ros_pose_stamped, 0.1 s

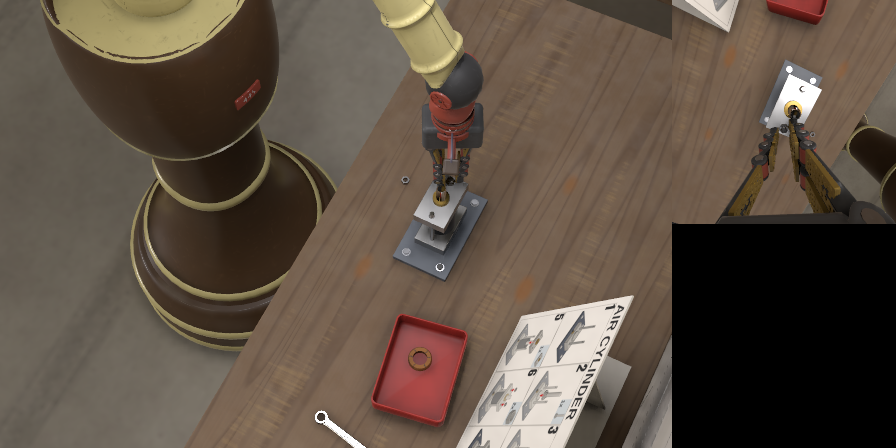R 582 91 139, 0 0 -100, -77 -64 0, 16. Camera 1104 -602 1767, -34 28 -90, 75 66 -8
pose: {position: {x: 0.5823, y: 0.0907, z: 0.1395}, orientation: {x: 0.905, y: -0.426, z: 0.001, w: 0.002}}
gripper: {position: 0.0163}

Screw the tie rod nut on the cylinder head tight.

pose: {position: {x: 0.5835, y: 0.0910, z: 0.1397}, orientation: {x: 0.855, y: -0.519, z: 0.001, w: 0.001}}
gripper: {position: 0.0095}
